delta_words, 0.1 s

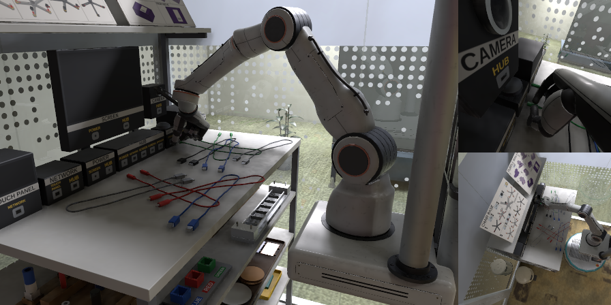R -196 399 1393, -39 90 19, 43 0 90, 0, tips 24 52 154, 27 78 156, 10 64 89, -14 61 79, -31 59 72. Base. Camera 415, 0 30 95, 100 1 0

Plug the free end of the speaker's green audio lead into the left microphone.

R left 3 up 1 away 1 tipaway 0 open 1t503517492i503484490m500499501r500500500l501500500 B500500500
